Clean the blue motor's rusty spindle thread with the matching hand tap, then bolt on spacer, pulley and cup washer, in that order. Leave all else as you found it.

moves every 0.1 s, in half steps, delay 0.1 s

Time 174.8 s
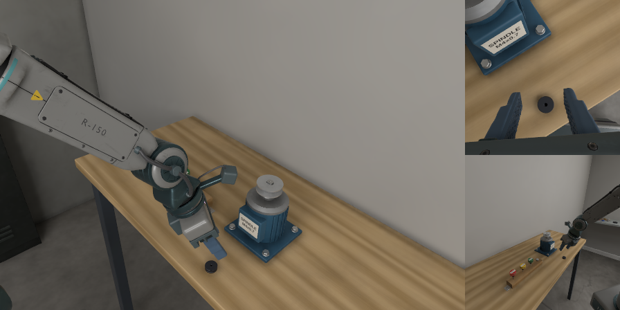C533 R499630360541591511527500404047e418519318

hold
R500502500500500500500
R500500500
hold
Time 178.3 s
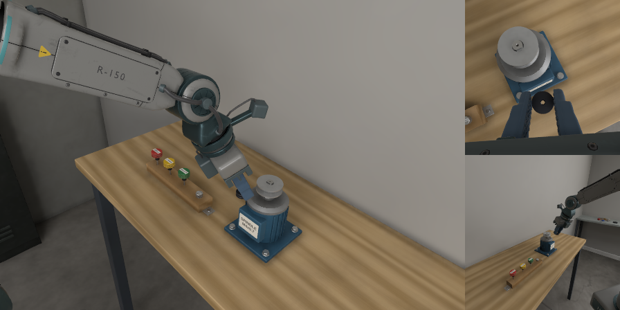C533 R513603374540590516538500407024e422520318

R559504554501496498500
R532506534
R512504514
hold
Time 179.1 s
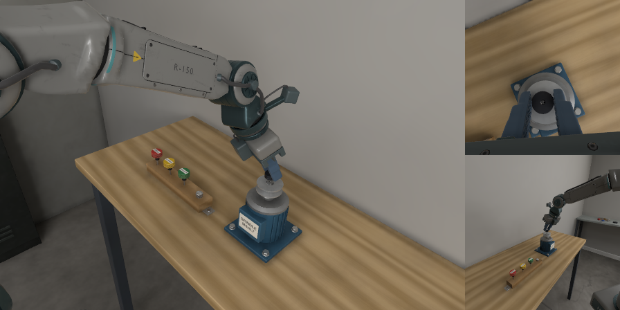C533 R526603386540590518541500409024e442524318

R499524494
R499524494
R501516498
R500510497
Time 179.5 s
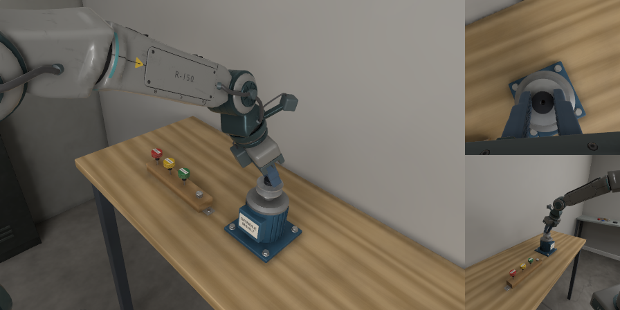C533 R526607386541590518541500409025e443524318

hold
hold
R500510497499500502516
hold
hold
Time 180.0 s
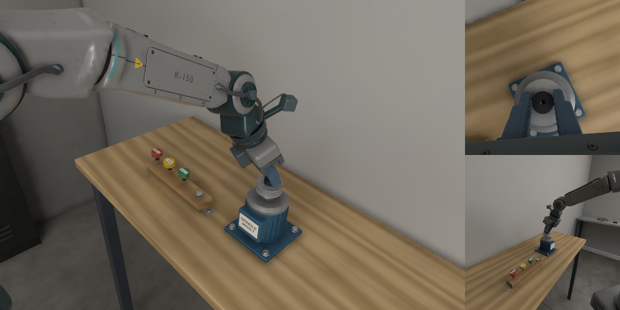C533 R526607385541589518541500409026e443524318

hold
hold
hold
R497480500498498503500
R489462504495496506500
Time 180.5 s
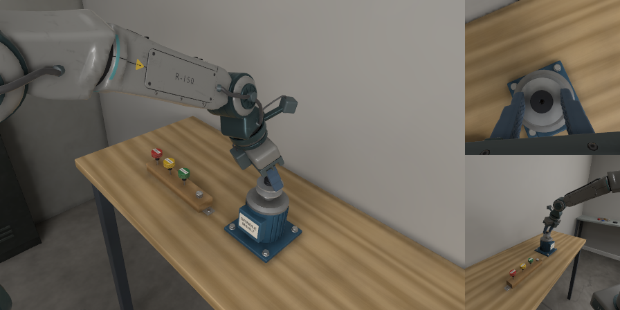C533 R526608385540590518541500409040e443525318

R459464522492492511500
R427486541488486516492
R413516553484482521500
R413542550483482522500
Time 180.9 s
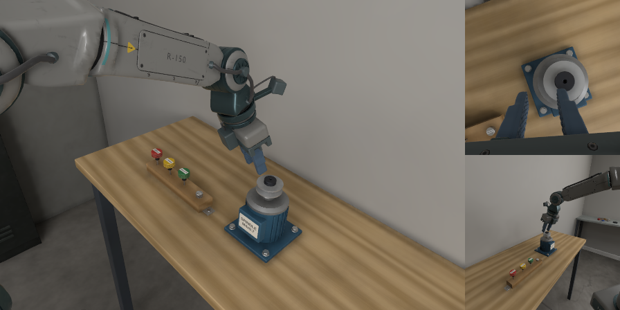C533 R516602391530594514549498413032e441524319

R414558548482480524500
R415562547484480525500
R419566545488480523500e552528531
R429568539489482522500
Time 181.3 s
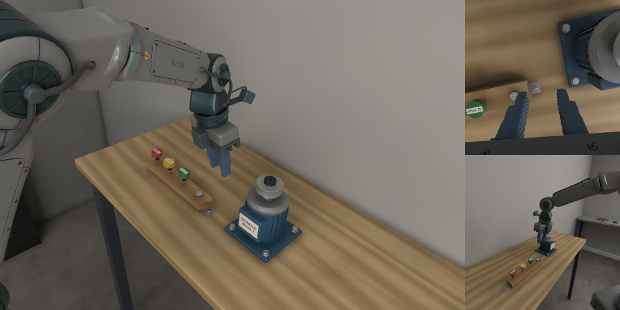C533 R497614401511599505561497421032e448527325

R447562528492486517500
R466550519494490511500
R484528508498496506500
R496510502
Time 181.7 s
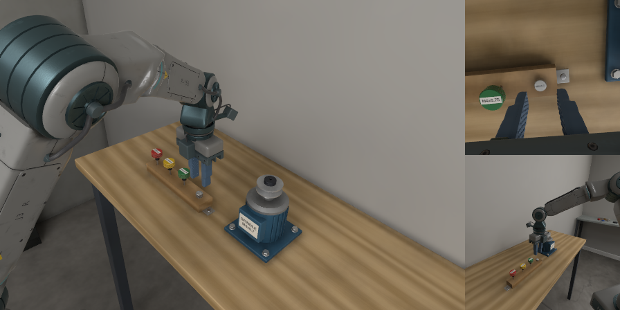C533 R487626407501600500569500427032e457533331

hold
R500500500500500500500
R500504500
R498528499
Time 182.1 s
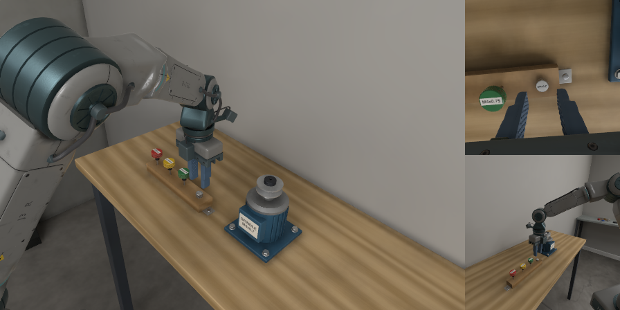C533 R487627407500600500569500427032e458534332

R498554499
R500554500
R500540500
R498518499
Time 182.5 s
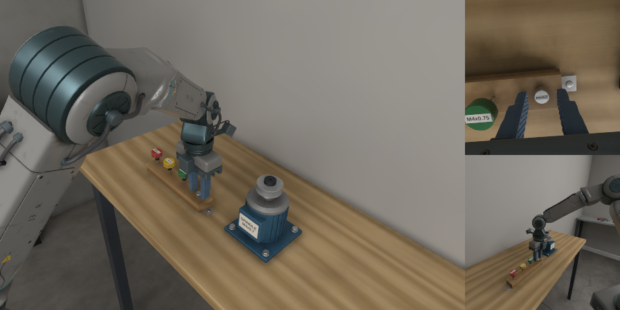C533 R487636407500600500568500427032e461536334

R498506499
hold
R500500500500500500468
hold
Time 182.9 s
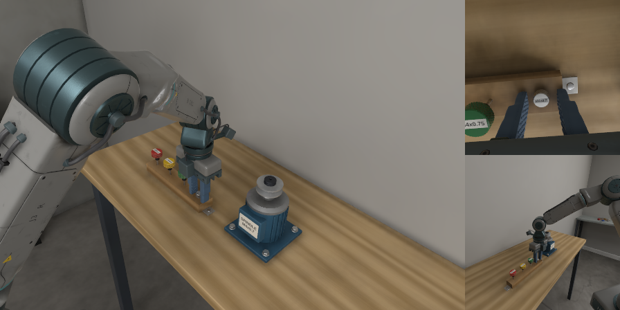C533 R487638406500600500568500427032e462536334

hold
hold
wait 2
R500476500
R504450498
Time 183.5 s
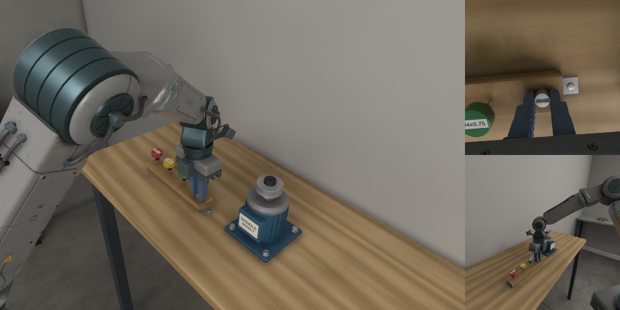C533 R487638406500600500568500427016e462536334

R520420487500502500500
R540404477500506500500
R559404467500508500500
R573414459500508500500
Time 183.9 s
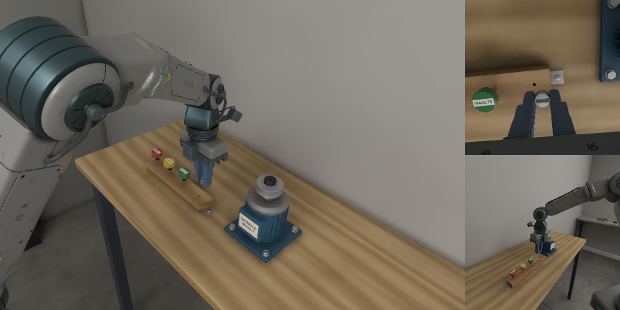C533 R491623404500600500567500426016e457533330

R583424452497508500500
R587432450497510500500
R591440448500510500500
R590448450500508500500
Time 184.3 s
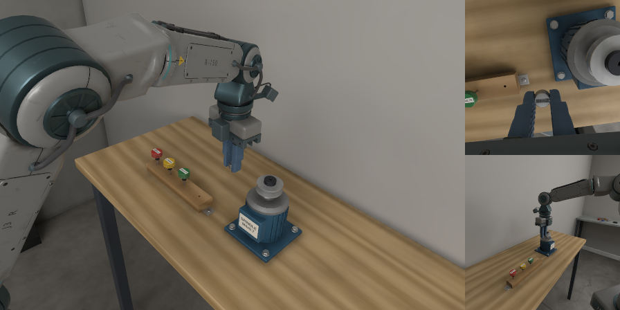C533 R508605395500600500562500422016e458532325

R575472456498506499500e532518487
R555498469
R529506484
hold
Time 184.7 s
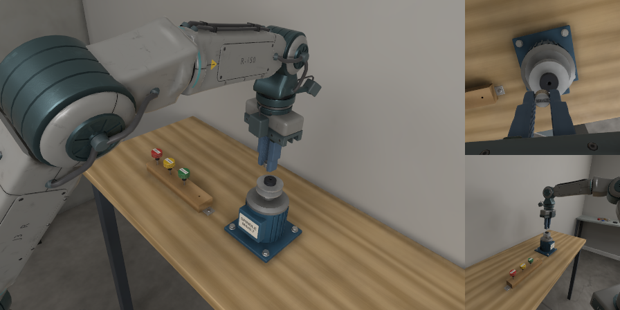C533 R524599386500600500559500419016e464536322

hold
hold
hold
hold
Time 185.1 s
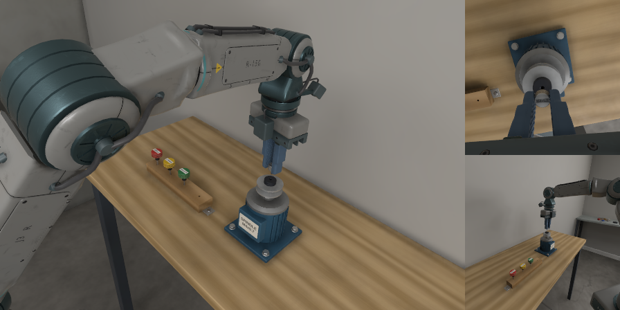C533 R525599385500600499559500419016e465536322

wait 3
R498512499
R498524499
R498522499
R500514500502510501500
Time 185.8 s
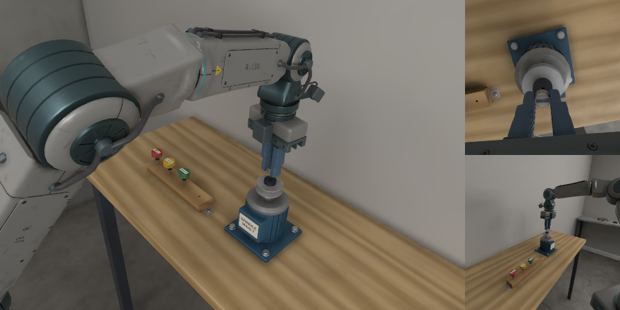C533 R525602385500600499559500419016e465536322

R500510500502550501500
R499510502502594501500
R499504502502614501500
R499504502502618501500
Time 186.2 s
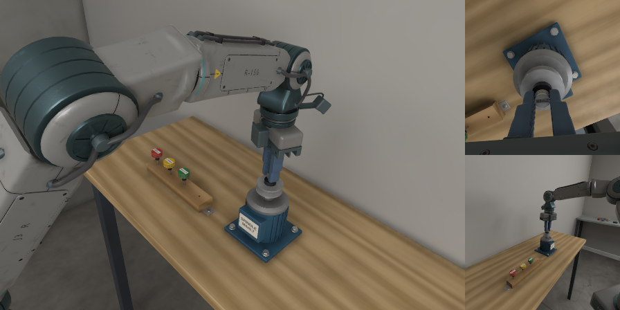C533 R525604385500600500527500404016e463535324

R500504500500620503500
R500504500500620503500
R500504500502620504500e489498514
R498504499503620502500
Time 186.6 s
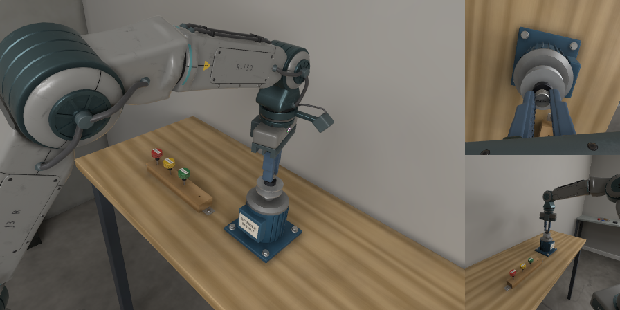C533 R525604386500600500442500418016e459534329

R498504499502620501500
R498504499500622503500
R498504499500622503500
R498504499502620501500e493500512
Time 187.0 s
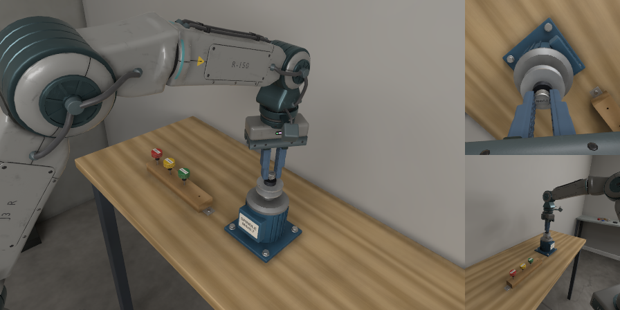C533 R525604386500600500400500494016e457533332

R498504499502620501500
R500504497503620502500
R500504497502620504500
R498504496502620504500
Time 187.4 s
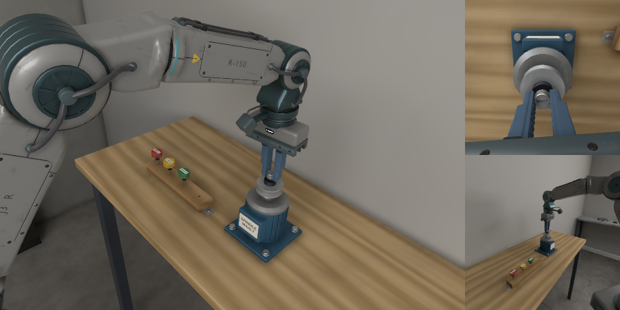C533 R525604386501600500433500574016e454533335

R497504498502620501500
R497504498502620501500
R495504496503620502500
R494504498503620502500e493498510
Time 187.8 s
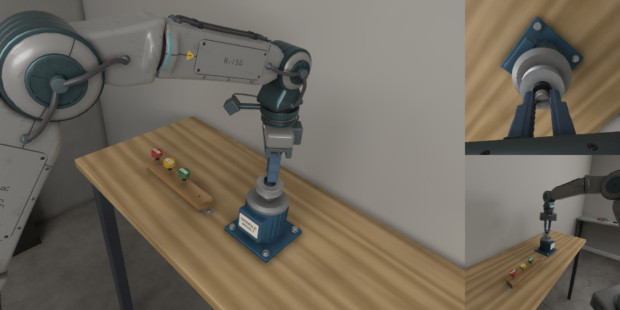C533 R525604385501600500515500599016e452532339

R496504499503620502500
R494504501503620502500
R496504502502620501500
R496504502502620501500
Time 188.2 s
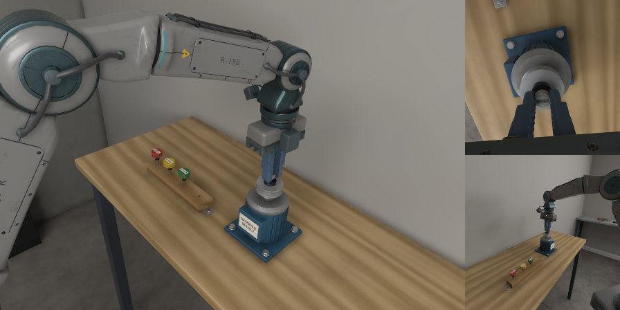C533 R525604385500600500586500551016e450532342

R496504502503620502500
R497502500503618502500
R497498500502618501500e492500511
R499492502502612501500
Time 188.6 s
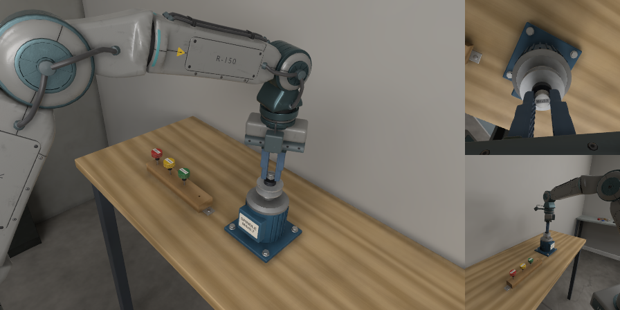C533 R525604385500600500594500465016e448533346

R499490502502572501500
R499490502501526498500
R499490502501504498500
hold
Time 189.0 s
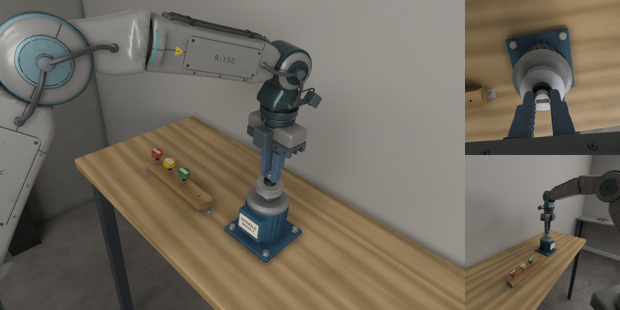C533 R525604385499600500562500422016e447533348

R499490502501500498510
hold
R498496499
hold
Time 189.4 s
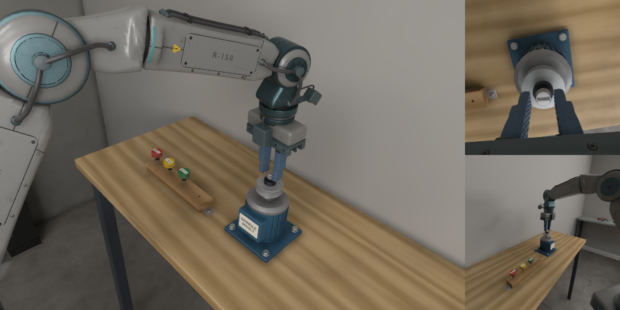C533 R525603385500600500562500422026e446532347

R500504500499490502500
R500504500497450500500
R502508501498406499500
R500506500498384499500
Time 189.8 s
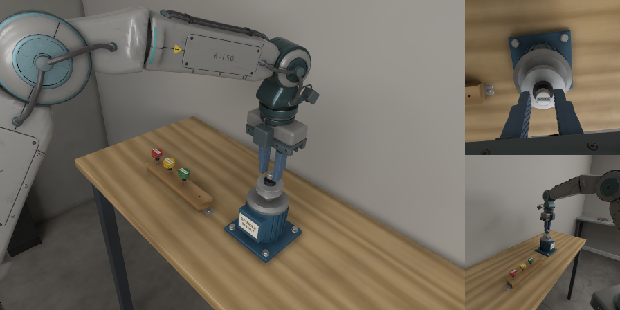C533 R525603385500600500573500432026e447533347

R501502498498380499500
R500500500497380500500
R500498500497380500500
R500498500498380499500e514498478
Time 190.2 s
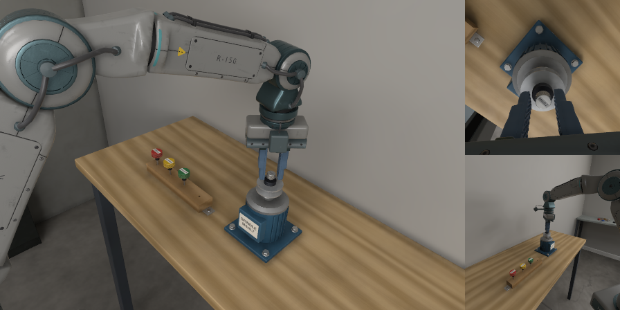C533 R525604385500600500599500512026e449532344

R500500500498380499500
R501500498498380499500
R500500500497380500500
R500500500497380500500
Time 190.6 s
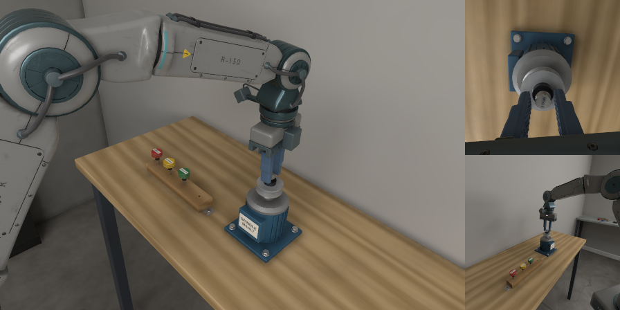C533 R525604385500600500553500585026e451532340

R500500500498380499500
R500500500498380499500
R498500499498380499500
R500500500498380499500e516502479
